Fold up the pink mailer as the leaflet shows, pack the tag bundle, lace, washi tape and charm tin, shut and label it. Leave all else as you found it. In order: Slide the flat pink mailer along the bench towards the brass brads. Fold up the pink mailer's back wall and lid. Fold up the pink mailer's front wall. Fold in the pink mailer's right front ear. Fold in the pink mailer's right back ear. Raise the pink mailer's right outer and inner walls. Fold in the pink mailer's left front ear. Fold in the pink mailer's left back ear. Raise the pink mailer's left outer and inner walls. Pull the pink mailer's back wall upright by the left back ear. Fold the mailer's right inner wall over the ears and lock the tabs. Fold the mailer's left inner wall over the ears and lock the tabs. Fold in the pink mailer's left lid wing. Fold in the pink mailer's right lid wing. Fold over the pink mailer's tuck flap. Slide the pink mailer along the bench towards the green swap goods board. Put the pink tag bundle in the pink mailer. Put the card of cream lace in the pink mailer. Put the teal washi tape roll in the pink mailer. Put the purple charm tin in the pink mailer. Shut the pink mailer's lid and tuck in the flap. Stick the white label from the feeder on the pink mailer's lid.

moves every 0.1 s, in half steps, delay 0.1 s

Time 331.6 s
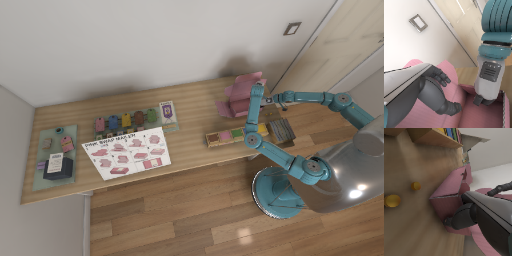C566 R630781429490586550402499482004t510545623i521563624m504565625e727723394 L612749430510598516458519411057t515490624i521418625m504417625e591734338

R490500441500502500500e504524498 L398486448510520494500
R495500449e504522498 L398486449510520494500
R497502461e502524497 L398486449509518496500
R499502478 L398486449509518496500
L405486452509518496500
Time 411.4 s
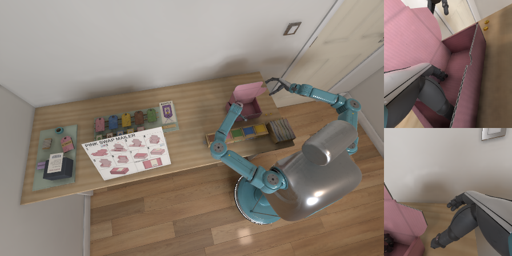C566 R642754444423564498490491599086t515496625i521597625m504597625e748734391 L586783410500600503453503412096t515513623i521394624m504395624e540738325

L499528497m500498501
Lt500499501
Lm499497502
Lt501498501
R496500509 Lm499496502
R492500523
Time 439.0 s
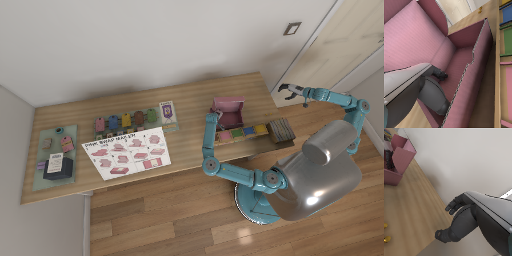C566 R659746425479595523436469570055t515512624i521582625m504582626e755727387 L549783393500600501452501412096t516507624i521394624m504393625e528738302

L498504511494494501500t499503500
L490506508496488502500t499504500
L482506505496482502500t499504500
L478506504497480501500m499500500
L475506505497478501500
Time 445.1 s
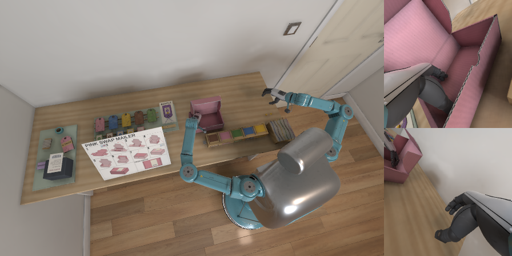C566 R629746415479595523436469570055t515512624i521582625m504582626e725727378 L513782387500600501473501404096t515511623i521394624m504394625e498737293

Lt502510496m498492498 B501510500
Lt502509496 B501510500
B501510500
Lt502508496 B500510500
Lt502508496m498494499 B501509500
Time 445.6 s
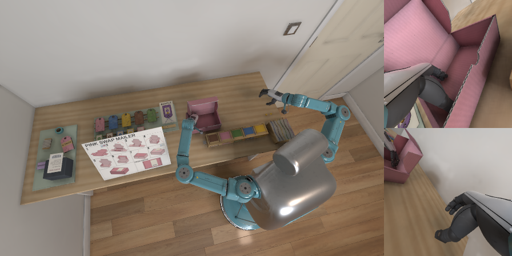C566 R624746414479595523436469570055t515512624i521582625m504582626e720727376 L508783385500600500473500404096t516509624i521394624m504392625e493737291

Lt502508496 B501509500
Lm498495499 B501508500
B500507500
B500506500
Lm498496499 B500504500
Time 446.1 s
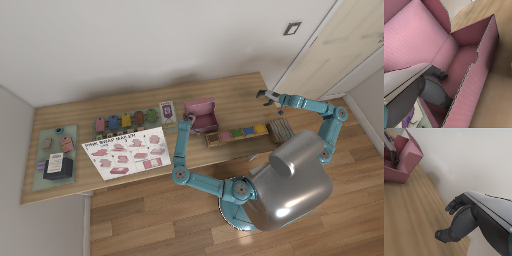C566 R620746412479595523436469570055t515512624i521582625m504582626e715727374 L503783384500600500473500404096t517508623i521394624m504392625e488737290

Lm499497500 B500503500
hold
B500502500
Lm499498500 B501504500
Lt500508497 B501506500
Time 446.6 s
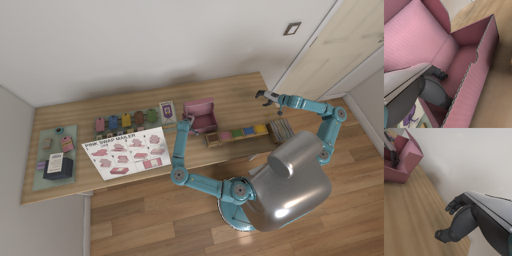C566 R618746412479595523436469570055t515512624i521582625m504582626e714727374 L502782383500600501473500404096t518508623i521394624m504392625e487737289

Lm499498500 B501507500
B500507500
Lm498498500
Lm498499500
Lt500508497
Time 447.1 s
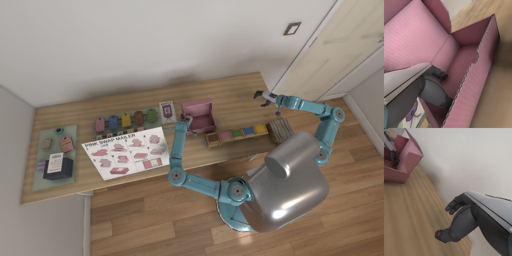C566 R615746411479595523436469570055t515512624i521582625m504582626e711727373 L499782382500600501473501404096t517509623i521394624m504392625e484737288

Lt500507497
hold
Lt500507497
Lm499499499
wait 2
L500496500500500500500t499497501i500505501m500506500
L502484501t499491501i500511501m501511500
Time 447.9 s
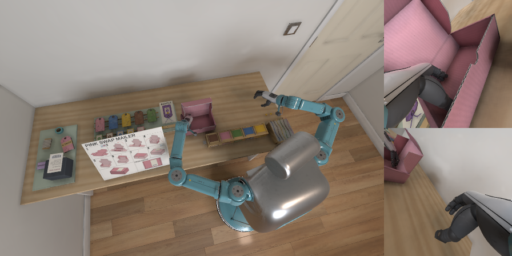C566 R615746411479595523436469570055t515512624i521582625m504582626e711727373 L499782382500600501473501404096t516509623i521394624m503394625e484737288

L509450504t499490501i500507501m501512500
L519416503t499496500i500505500m500506500
L519402493t500495501i500504501m500502501
L509412475t500482501i500513501m500505500
L488446446t499500500i500501500m500501500
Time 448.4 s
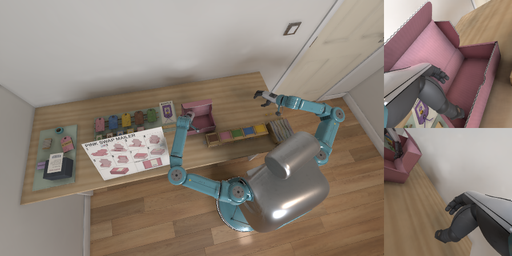C566 R615746411479595523436469570055t515512624i521582625m504582626e711727373 L502765382500600501473501404079t515499625i521406626m504405625e484732289

L471480421t500494500i500504500m500504500
L467498420t500509499i500495499m500499500
L473502436
L484500466
hold
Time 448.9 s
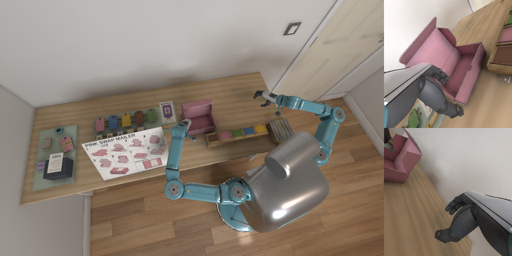C566 R615746411479595523436469570055t515512624i521582625m504582626e711727373 L496761365500600501473501404076t515498625i521407626m504407625e481730273

L500502500
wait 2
L500500500
hold
R500494500 L500494500
R501484498e497500498 L501484498e503490499
R501474498e495494497 L501474498e506482499
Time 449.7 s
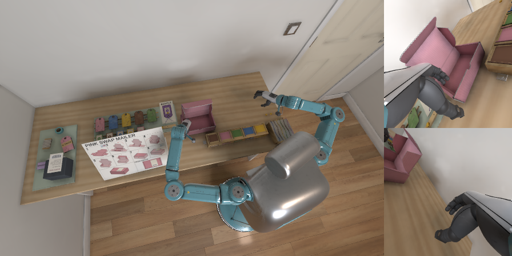C566 R615746411479595523436469570055t515512624i521582625m504582626e711727373 L495761364500600501473501404078t515499625i521407625m504407625e481730272

R501466498e494482494 L501464498502500501500e507476500
R499460497e494474494 L500460500e509472501
R500450500502500501500e494468491 L500450500e509466504
R501444498e493466493 L501442498e509464504
R501450498e492468494 L501448498e509466504
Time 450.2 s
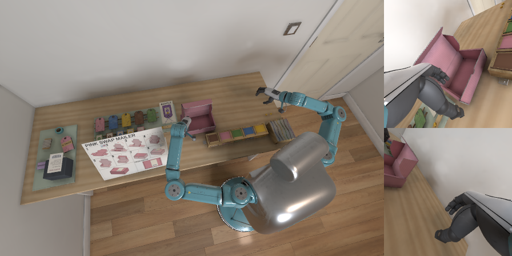C566 R615736411479595523436469570055t515512624i521582625m504582626e710722371 L496750364500600501473501404078t515499625i521407625m504407625e482723272

R500460500e493468493 L499460502e509468501
R500462500e496466492 L499464502e509468501
R500460500e496466492 L500462500e509468501
R500460500e493466493 L500460500e509468501
R500460500e494466491 L500460500e509466501
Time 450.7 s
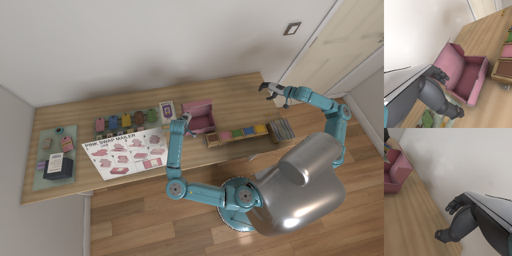C566 R616724410479595524436468570055t515512624i521582625m504582626e708713369 L496738364500600501473501404078t515499625i521407625m504407625e485715273

R500458500e494464491 L500458500e509462501
R500460500e496464492 L500458500e510462499
R499458502e496464492 L500458500e509462501
R499460502e494464494 L500460500e509464501
R500460500e494466494 L500460500e509466501
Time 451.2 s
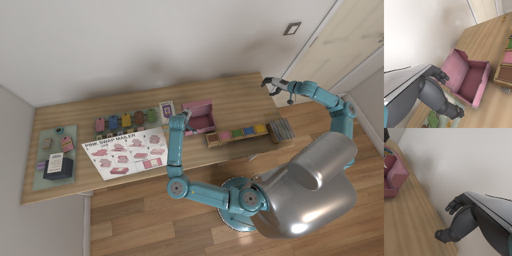C566 R615713410479595524436468570055t515512624i521582625m504582626e707704367 L496727364500600501473501404078t515499625i521407625m504407625e487705274

R500462500e496466492 L500462500e509466501
R500460500e496464492 L499460502e509462501
R500458500e494464494 L500458500e509462504
R500462500e494466494 L500462500e508466503
R500464500e494468494 L500464500e509468501
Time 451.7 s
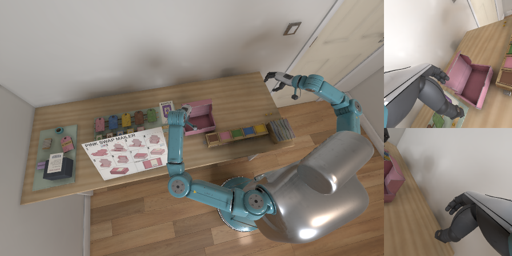C566 R615702410479595524436468570055t515512624i521582625m504582626e705695365 L496717364500600501473501404078t515499625i521407625m504407625e490695275

R500462500e494466494 L499462502e508464503
R499462502e493466496 L502460501e509464504
R499462502e492466494 L500462500e509466504
R500460500498500499500e492464494 L500460500e509464504
R500458500e492464494 L499458502e511462505
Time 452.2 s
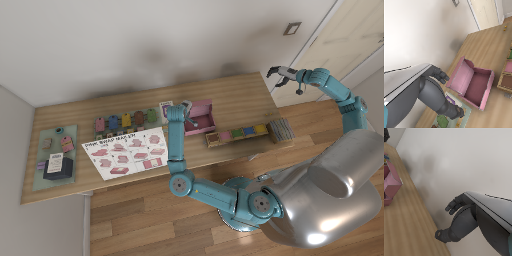C566 R615692411479595524436468570055t515512624i521582625m504582626e704686364 L496707364500600501473501404078t515499625i521407625m504407625e492686275

R500462500e493468493 L499462502e509464504
R499470502e496472492 L500470500e511468502
R501480503e496482495 L500480500
R499488502e494496498 L500490500498500499500
Re494506501 Le504504508
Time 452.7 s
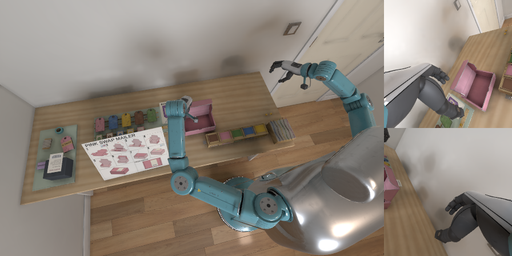C566 R615683411479595523436469570055t515512624i521582625m504582626e702678362 L495698364500600501473501404078t515499625i521407625m504407625e494678276

hold
hold
R501498498
L500498500
hold
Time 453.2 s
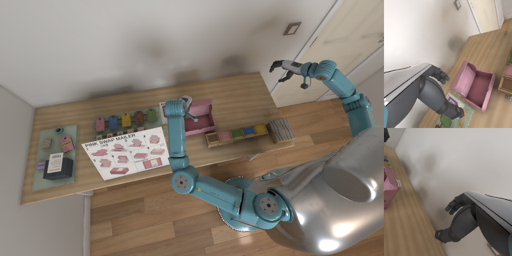C566 R615683411479595523436469570055t515512624i521582625m504582626e702679362 L495698364500600500473500404078t515499625i521407625m504407625e495678277

B500502499
R500498500 B499506497
B498512495
B497518493
B496523490
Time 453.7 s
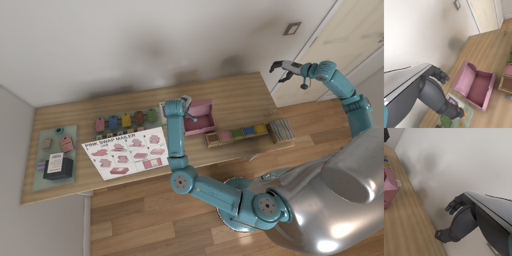C566 R615683410479595523437469571055t515512624i521582625m504582626e700679360 L494697364500600500473500404078t515499625i521407625m504407625e493678277

B495527488
B495531486
B494536484
B494541482
B493545480
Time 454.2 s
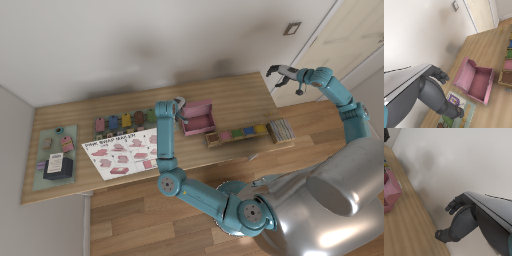C566 R608683402481595524440469574055t515512624i521582625m504582626e692679348 L486697362500600500468500405078t515499625i521407625m504407625e480678275

B492549478
R500500500 B492553477
B492557475
B491560474
B490562472
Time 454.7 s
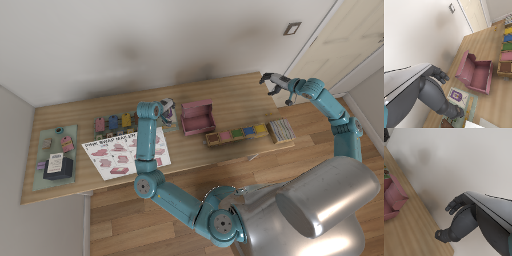C566 R596683389483595526447469579055t515512624i521582625m504582626e674679329 L471697359500600500460500408078t515499625i521407625m504407625e457678273

B490565471
B490567470
B490569470
B490571469
B490572468
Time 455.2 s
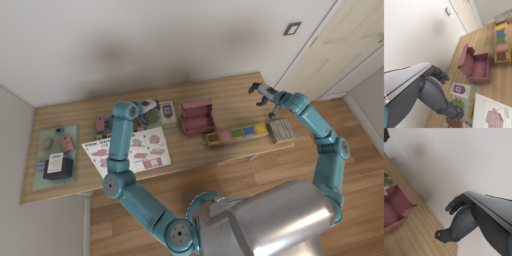C566 R578683374486595527456469584055t515512624i521582625m504582626e650679305 L451697358500600500450500413078t515499625i521407625m504407625e428678274

B489573468
B489574468
B489574468
B490573467
B490573467
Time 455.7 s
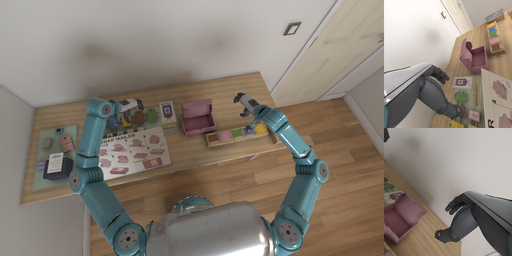C566 R557683359489595529466469589055t515512624i521582625m504582626e620679282 L428697359500600500440500420078t515499625i521407625m504407625e396678278

B489572468
B489571469
B490569470
B490567471
B490564472
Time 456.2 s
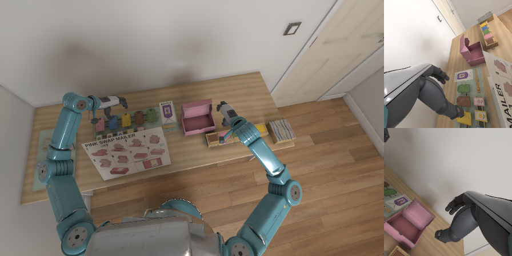C566 R534683347493595530477469592055t515512624i521582625m504582626e588679264 L407697363500600500431500428078t515499625i521407625m504407625e365678287

B491562472
B492559473
B492556475
B492552477
B492549479
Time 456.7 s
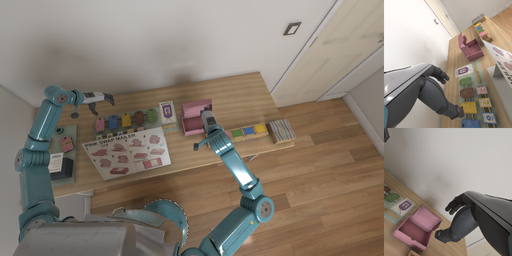C566 R514683340496595531487469594055t515512624i521582625m504582626e559679251 L389698369500600500424500435078t515499625i521407625m504407625e339678297

B493545481
B493540482
B494535484
B495531486
B496527489
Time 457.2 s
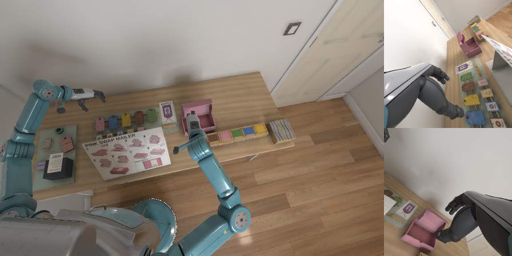C566 R499683336498595531494469595055t515512624i521582625m504582626e537679244 L376698373500600500419500441078t515499625i521407625m504407625e322678305

B496522491
B497516493
B498511495
B499506497
hold
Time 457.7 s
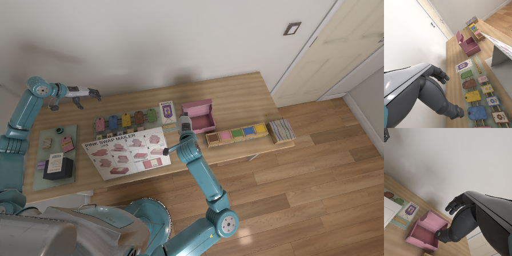C566 R492683334499595531497469595055t515512624i521582625m504582626e527679241 L371697376500600500417501444078t515499625i521407625m504407625e314678310

hold
hold
hold
hold
E501501
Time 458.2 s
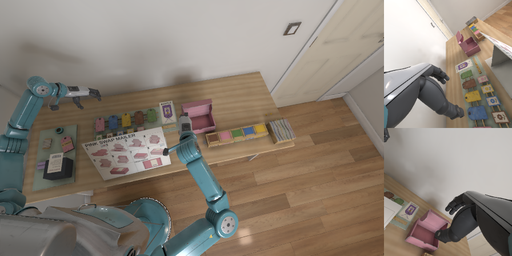C566 R493683334499595531497469595055t515512624i521582625m504582626e527679241 L371697376500600500417500444078t515499625i521407625m504407625e314678310

E515505
E543512
E577520
E607528
E626533
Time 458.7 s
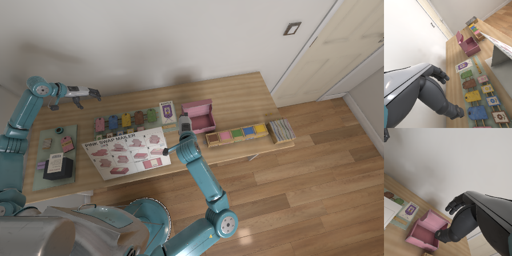C566 R492683334499595531497469595055t515512624i521582625m504582626e527679241 L371697376500600500417500444078t515499625i521407625m504407625e314678310

E628534
E614530
E586522
hold
hold
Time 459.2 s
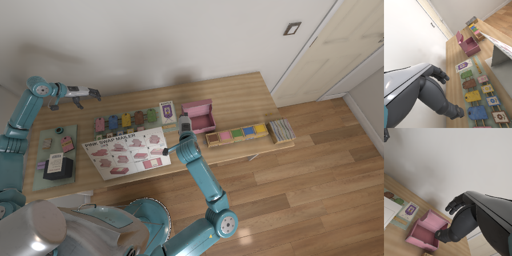C566 R492683334499595531497469595055t515512624i521582625m504582626e527679241 L371697376500600500417500444078t515499625i521407625m504407625e314678310

hold
hold
hold
hold
hold
L481518494
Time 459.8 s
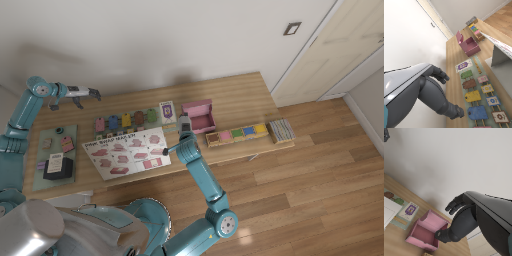C566 R492683334499595531497469595055t515512624i521582625m504582626e527679241 L371697376500600500417500444078t515499625i521407625m504407625e314678310

L461538486500502500500
L442556480
L431564475500502500500
L427570474500502500500
L427572474
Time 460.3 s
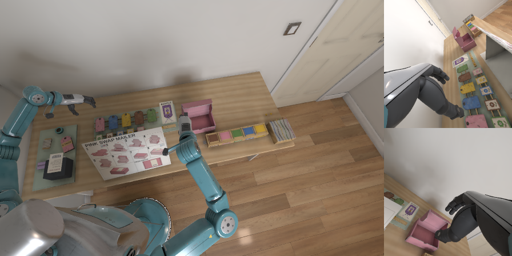C566 R492683334499595531497469595055t515512624i521582625m504582626e527679241 L358710371500600500417500445078t515499625i521407625m504407625e304683303

L427574474500502500500
L425572472500504500500
L425572472
L427572474499502501500
L427572474499502501500
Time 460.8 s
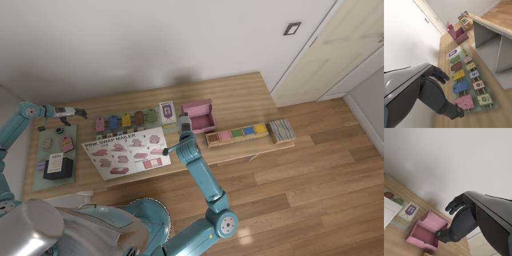C566 R492683334499595531497469595055t515512624i521582625m504582626e527679241 L339729364500600501415501447078t515499625i521407625m504407625e290685289

L425572475
L425572475500502500500
L427572474500504500500
L427572474
L427572474499502501500
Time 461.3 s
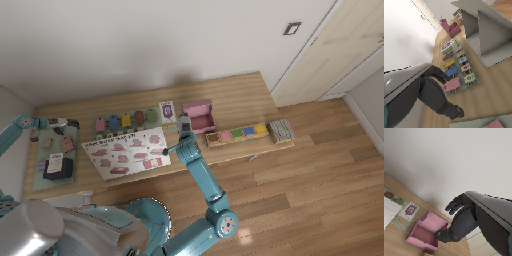C566 R492683334499595531497469595055t515512624i521582625m504582626e527679241 L319748358501600500414501449078t515499625i521407625m504407625e284684281

L427572474499502501500e498512490
L428572472500504500500
L432574476
L445574480
L468564487
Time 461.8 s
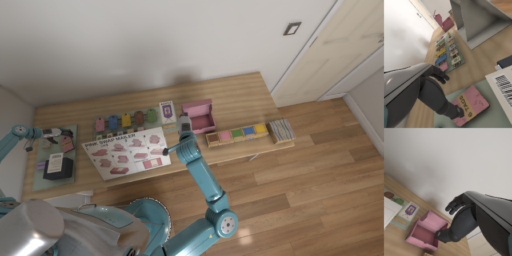C566 R492683334499595531497469595055t515512624i521582625m504582626e527679241 L301767351501600500413501451078t515499625i521407625m504407625e284689278

L488548495
L500526500
L501510501
hold
hold
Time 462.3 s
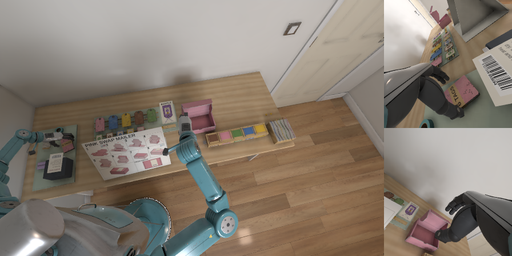C566 R492683334499595531497469595055t515512624i521582625m504582626e527679241 L298776350500600500413500451078t515499625i521407625m504407625e288697279

L499512501
L497524500
L500528500
L500520500
L500512500
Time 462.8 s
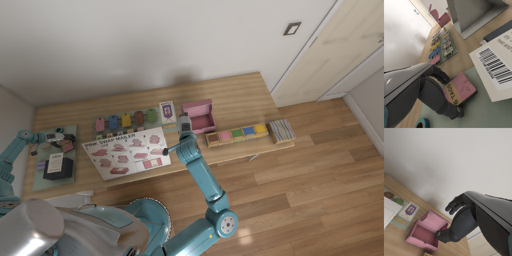C566 R492683334499595531497469595055t515512624i521582625m504582626e527679241 L298780350501600500413500451078t515499625i521407625m504407625e291699281

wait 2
Lt500498500i500503500m500503500
Lt500496500i500505500m500505500
Lt500496500i500505500
Lt500496500i500505500m500505500
Lt500496500i500505500m500505500
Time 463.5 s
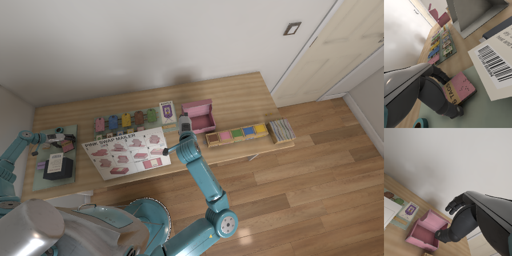C566 R492683334499595531497469595055t515512624i521582625m504582626e527679241 L298781350500600500413501451071t515497625i521411625m504410625e292700281

Lt500496500i500505500m500505500
Lt500496500i500505500m500505500
Lt500496500i500505500m500505500
Lt500501500i501500500m500505500
Lt500501500m500505500
Lt500497500i500502500m500501500
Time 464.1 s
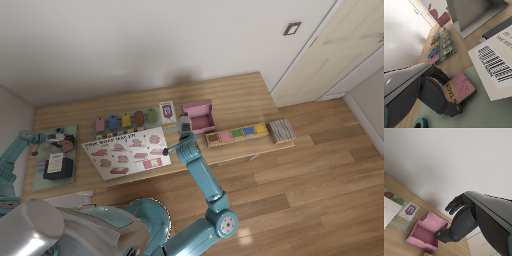C566 R492683334499595531497469595055t515512624i521582625m504582626e527679241 L298781350500600500413500451063t515494624i521417625m504417625e292700281

Lt500489500i499506500m500501500
Lt501483499i499510499m500503499
Lt501482499i500510499m500504499
Li500511499m500506499
Li500512499
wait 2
L500500500
L500494500
L500482500
